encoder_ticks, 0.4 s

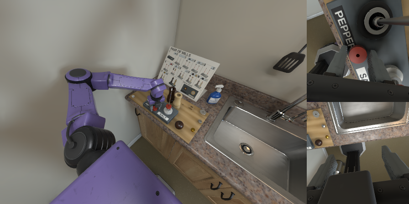R joints 142 0 18 26 59 -160 79, 552 -199 487, 0 0 -100, 0 -100 0, 94. L joints 113 73 59 122 53 97 77, 437 322 61, 7 12 -99, 85 -52 0, 43. Torso joints 804. Base. Head 41 49. Camera 109 52 603, 50 43 -75, 66 -75 0
3666,2046,2249,2342,2715,227,2950,94,3330,2882,2718,3434,2655,3152,2926,43,804,0,0,2048,2515,2602

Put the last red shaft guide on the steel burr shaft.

3665,2046,2249,2341,2715,227,2950,94,3357,2827,2659,3509,2429,3236,3037,43,804,0,0,2048,2515,2601
